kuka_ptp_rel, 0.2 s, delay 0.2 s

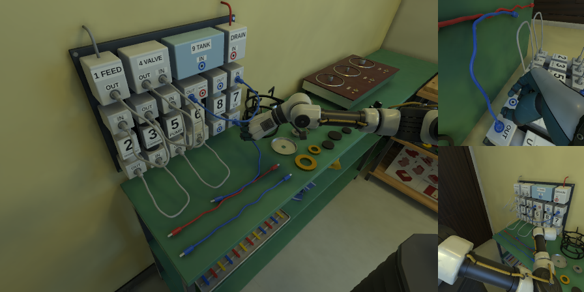R joints -4 60 94 64 -34 -80, 502 -546 909, 61 -50 -61, 51 84 -18, 12, tips 15 28 125, 15 66 125, 7 44 74, -10 40 66, -22 39 59. Torso joints 374. Base. Camera 436 169 1481, 17 -72 -67, -97 -24 1

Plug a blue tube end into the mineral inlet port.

PTP_REL {A1 -0.94, A2 -4.14, A3 3.51, A4 1.32, A5 -2.52, A6 -7.08}
GRIP(11.9)
